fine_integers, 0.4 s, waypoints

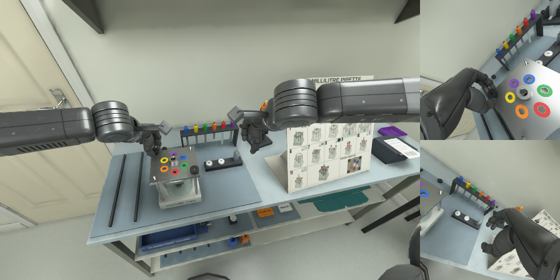R 415 -219 1054, 0 0 -100, 100 -9 0, 40, tips 15 19 124, 24 74 125, 7 74 125, -10 40 66, -21 39 60. L 501 79 999, 0 1 -100, -97 24 0, 18, tips 15 -30 124, 25 -64 125, 6 -63 125, -10 -43 56, -22 -42 51. Base. Head -13 41. Camera 88 -19 1405, 71 -16 -68, -22 -98 1
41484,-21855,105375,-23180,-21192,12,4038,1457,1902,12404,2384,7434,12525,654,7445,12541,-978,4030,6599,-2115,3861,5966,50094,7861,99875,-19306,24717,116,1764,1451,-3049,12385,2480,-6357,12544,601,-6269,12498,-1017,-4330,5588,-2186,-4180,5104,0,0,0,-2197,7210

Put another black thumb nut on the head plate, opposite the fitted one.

41492,-21839,105365,-23185,-21193,19,4062,1467,1877,12405,2381,7441,12522,651,7453,12537,-983,4022,6578,-2089,3865,5972,50028,7871,99653,-10038,29766,98,291,1791,-4513,11928,2216,-5127,12168,598,-5983,12392,-1030,-4359,5565,-2147,-4178,5105,6,9,-1,-2174,7206
